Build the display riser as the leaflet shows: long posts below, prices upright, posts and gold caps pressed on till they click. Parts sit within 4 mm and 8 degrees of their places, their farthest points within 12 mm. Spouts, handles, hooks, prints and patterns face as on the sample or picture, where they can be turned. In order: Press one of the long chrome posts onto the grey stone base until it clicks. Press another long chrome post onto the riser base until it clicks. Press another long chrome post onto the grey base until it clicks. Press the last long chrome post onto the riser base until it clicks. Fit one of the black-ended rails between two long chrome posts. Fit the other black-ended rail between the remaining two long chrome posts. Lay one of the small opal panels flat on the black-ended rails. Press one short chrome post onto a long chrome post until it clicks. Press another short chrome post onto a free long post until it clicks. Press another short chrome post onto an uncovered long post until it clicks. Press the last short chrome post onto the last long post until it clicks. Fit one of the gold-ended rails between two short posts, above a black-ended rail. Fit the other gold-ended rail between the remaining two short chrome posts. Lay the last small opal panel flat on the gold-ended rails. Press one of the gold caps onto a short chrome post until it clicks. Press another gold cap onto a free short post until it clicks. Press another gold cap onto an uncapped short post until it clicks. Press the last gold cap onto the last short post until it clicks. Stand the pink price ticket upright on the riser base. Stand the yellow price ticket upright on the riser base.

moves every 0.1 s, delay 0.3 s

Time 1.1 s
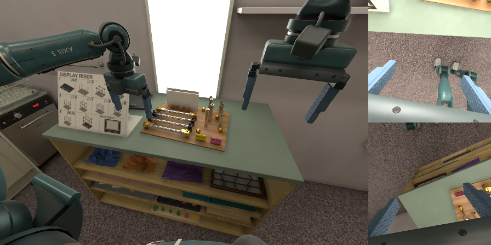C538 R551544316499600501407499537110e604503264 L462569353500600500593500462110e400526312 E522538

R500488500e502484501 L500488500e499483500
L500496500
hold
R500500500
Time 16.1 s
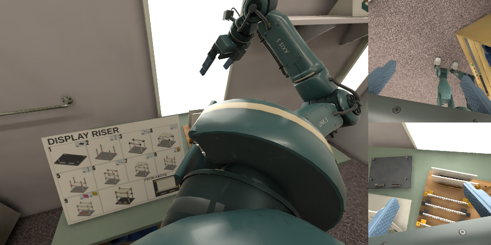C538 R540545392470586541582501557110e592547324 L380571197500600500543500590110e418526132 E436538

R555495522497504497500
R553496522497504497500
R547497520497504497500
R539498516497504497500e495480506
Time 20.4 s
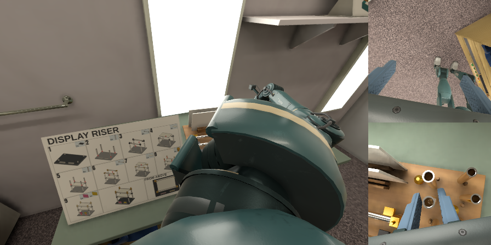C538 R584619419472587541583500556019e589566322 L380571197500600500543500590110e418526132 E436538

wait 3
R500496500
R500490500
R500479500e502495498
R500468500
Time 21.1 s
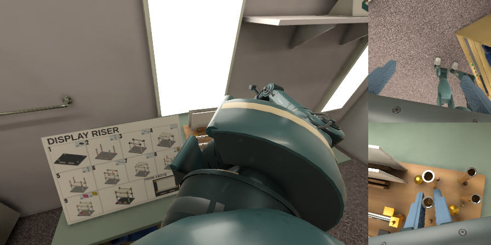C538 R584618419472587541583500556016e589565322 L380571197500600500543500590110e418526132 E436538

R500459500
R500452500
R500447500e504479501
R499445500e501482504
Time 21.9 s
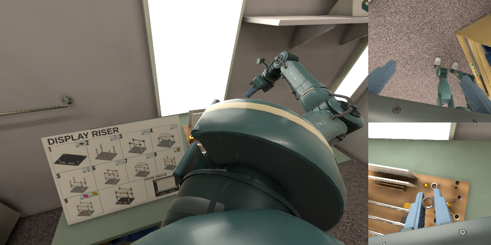C538 R582583419472587541583500556016e592552323 L380571197500600500543500590110e418526132 E436538

R445502495500498501500
R439507494500497500500e497505504
R437509494
R437510494499498501500
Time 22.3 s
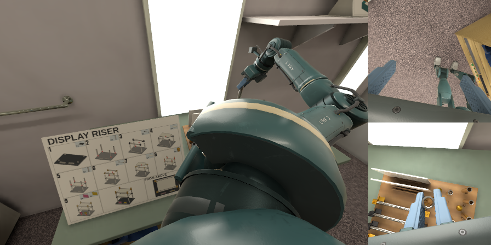C538 R565577417471586541582500558016e592550323 L380571197500600500543500590110e418526132 E436538

R438510493499498501500e491497515
R438509493500498500500e488500518
R437509494500498500500
R438509494500498501500
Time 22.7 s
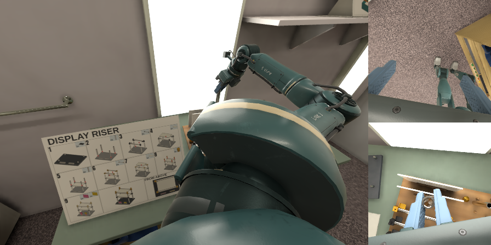C538 R537582414470587540580500560016e589550328 L380571197500600500543500590110e418526132 E436538

R438509493500498501500
R438509493500497500500
R438509494e469496529
R438510494500498500500
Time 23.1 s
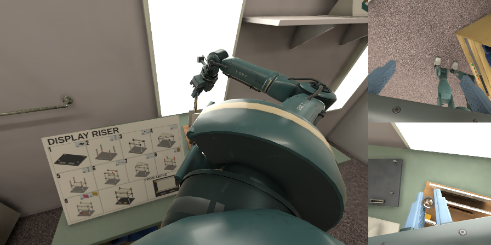C538 R510586411469587539578500562016e581547338 L380571197500600500543500590110e418526132 E436538

R438508494500498501500
R439509493500498501500
R438509493500498500500
R438509494500498500500
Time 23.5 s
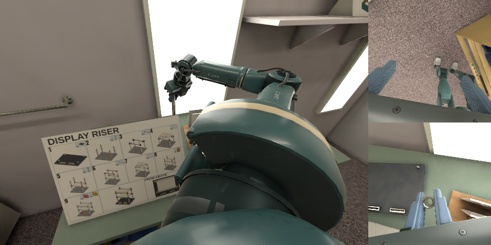C538 R482590408468587538576500565016e566544351 L380571197500600500543500590110e418526132 E436538

R438509494500498500500
R439509494500498500500
R439509494
R438509494501498501500
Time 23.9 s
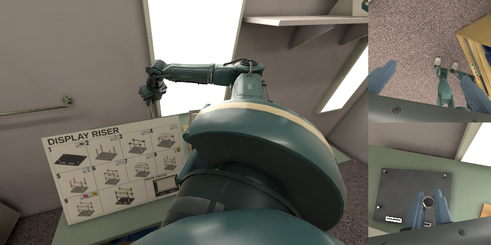C538 R455595405467587537574500567016e544541360 L380571197500600500543500590110e418526132 E436538

R439510494e442499500 Le500501500
R444511495500498500500
R455515497
R469520498
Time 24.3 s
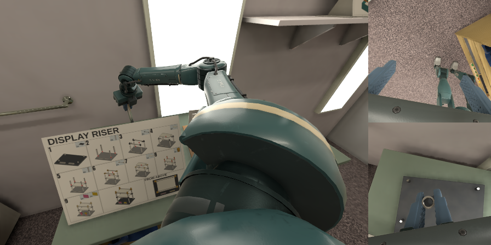C538 R427599402466587536572500569016e518541362 L380571197500600500543500590110e418526132 E436538

R484518499501499501500
R495513500
R500507501500500500500
hold
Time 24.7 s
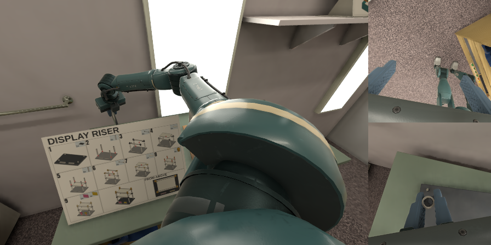C538 R413607401465587535571500570016e503544359 L380571197500600500543500590110e418526132 E436538

hold
hold
hold
hold
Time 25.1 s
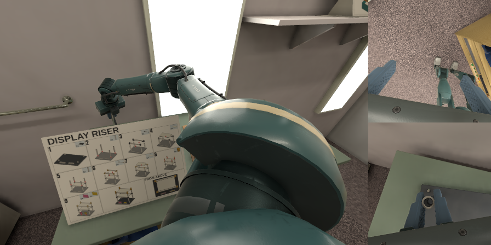C538 R412609401465587535571500570016e502545359 L380571197500600500543500590110e418526132 E436538

R501499500
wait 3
R494501503
R488503505
R484505505
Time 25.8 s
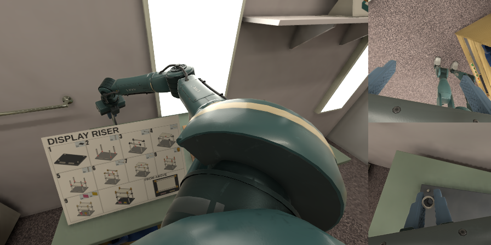C538 R413609401465587535571500570016e502545359 L380571197500600500543500590110e418526132 E436538

R485507505
R490509504
R496510502
R500511500
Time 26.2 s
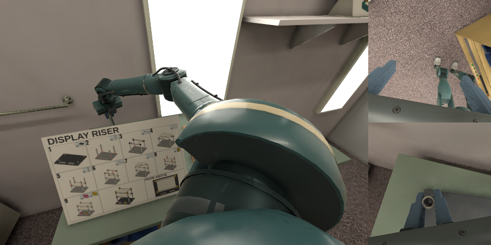C538 R407611403465587535571500570016e494547356 L380571197500600500543500590110e418526132 E436538

R501512500
R500511500
R500508500
R500503500
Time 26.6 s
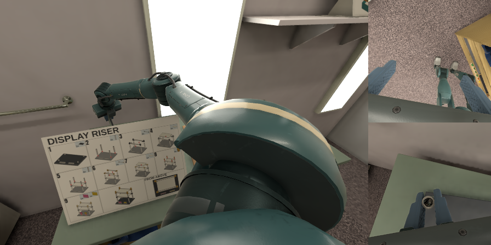C538 R406616403465587535571501570016e492550355 L380571197500600500543500590110e418526132 E436538

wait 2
R500506500
R501511500
R501515500
R500519501
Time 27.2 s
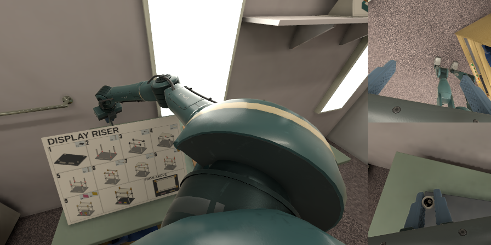C538 R405618403465587535571500570016e492551355 L380571197500600500543500590110e418526132 E436538

R500519501
hold
hold
R501509501
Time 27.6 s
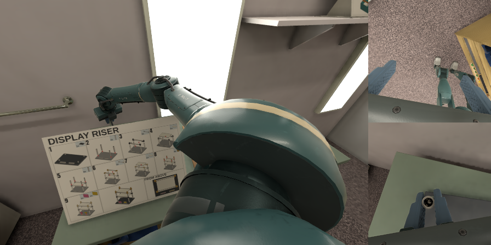C538 R405618404464586536571500570016e490552355 L380571197500600501543500590110e417527133 E436538

R501502501
R501500501
R501500501499500500514
hold
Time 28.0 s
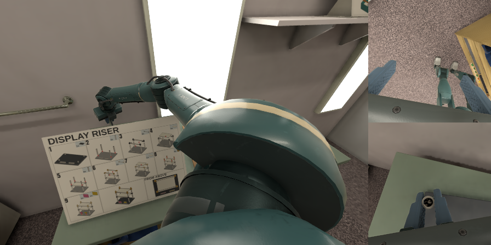C538 R405618403465586536571500570016e492551355 L380571197500600500543500590110e418526132 E436538

hold
hold
hold
hold
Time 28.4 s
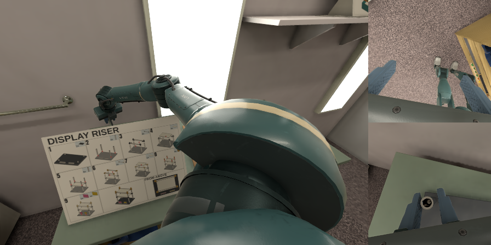C538 R406618404464587535571500570030e492551355 L380571197500600500543500590110e418526132 E436538

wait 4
R500495500
R500488500
R500476500
R502467499
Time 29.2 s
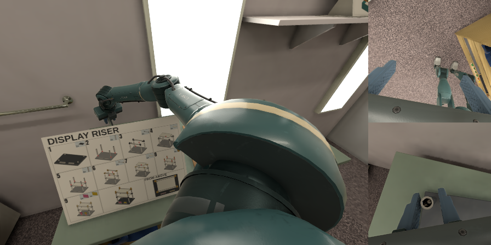C538 R406618403465587535571501570030e492551355 L380571197500600500543500590110e418526132 E436538

R510464501
R521468503500501499500
R536480505499501499500e537485512 Le500500500
R549491506498501499500
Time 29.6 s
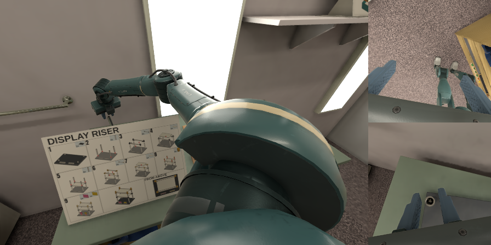C538 R407606403464587535571501570030e497545357 L380571197500600500543500590110e418526132 E436538

R558498507498502499500
R561502508499502499500
R562502508498502499500
R561502508498501498500
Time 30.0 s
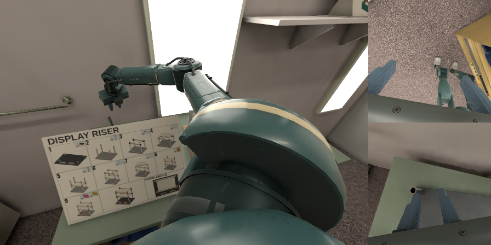C538 R424598406466587535572501569030e516541362 L380571197500600500543500590110e418526132 E436538

R561502508498501498500
R562502508498502499500
R562502508499502499500
R561502508499502498500
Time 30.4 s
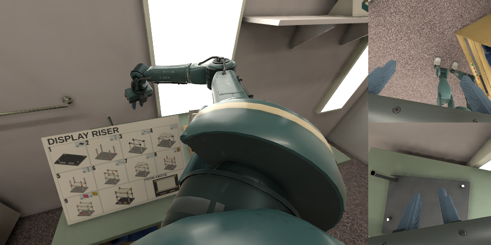C538 R451599410469589534574500567030e540542361 L380571197500600500543500590110e418526132 E436538

R561502508498502498500
R561502508498502499500e538504479
R562502508499502499500e535506478
R562502508499502498500e532505478
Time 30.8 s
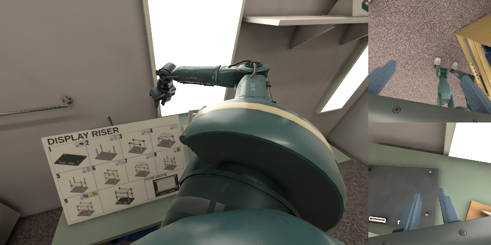C538 R478600413471590533576500565030e560543354 L380571197500600500543500590110e418526132 E436538

R561502508498502498500e527504479
R561502508e523504481
R561502508499502499500e522504479
R562502508499502499500e518503482
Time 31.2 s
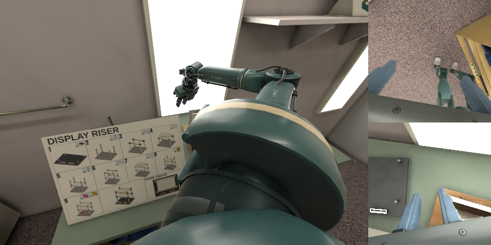C538 R505600417474591532578500563030e574545345 L380571197500600500543500590110e418526132 E436538

R562502508498502499500e514502485
R562502508498502498500e510505488
R562501508499502498500
R562502508499502498500
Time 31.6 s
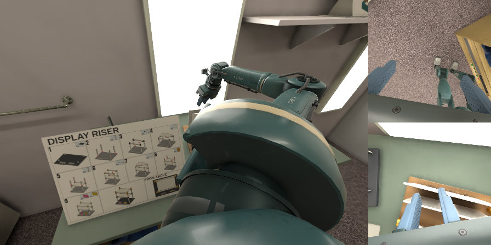C538 R533601421476592531579501561030e582546337 L380571197500600500543500590110e418527132 E436538

R562502508499502498500
R558503508499502498500e498503502
R548507506e495506507
R536510505499501499500
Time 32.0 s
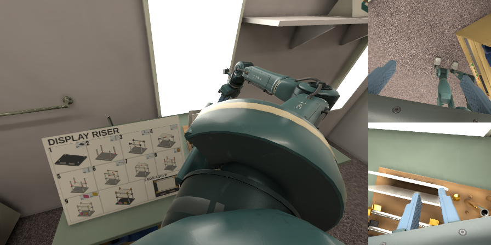C538 R560602424478593529581501558030e585548334 L380572197500600500543500590110e418527132 E436538

R521511503
R509510502
R502505501
hold
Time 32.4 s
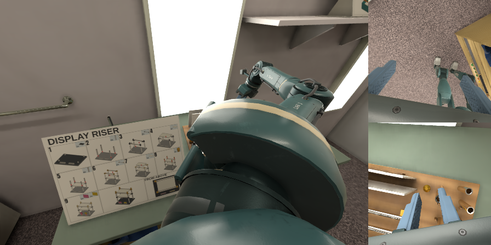C538 R579606427480594528582501557030e582550337 L380571197500600500543500590110e418527132 E436538

hold
hold
R500507499
R500514499
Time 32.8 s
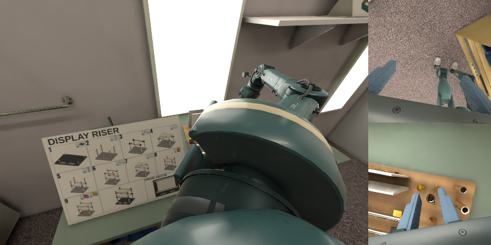C538 R580608427480594528582500557030e582550337 L380571197500600500543500590110e418527132 E436538

R501521499
R501525499
R500522499
R499515499
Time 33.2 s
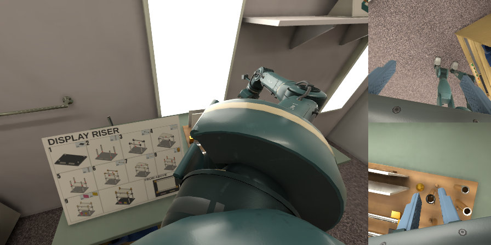C538 R581615427480594528582500557030e581552337 L380571197500600500543500590110e418527132 E436538

R500507500
hold
hold
R500500500500500500470
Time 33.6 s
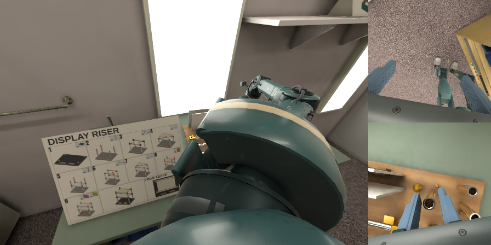C538 R580620427480594528582500557030e580555338 L380571197500600500543500590110e418527132 E436538

hold
hold
hold
hold
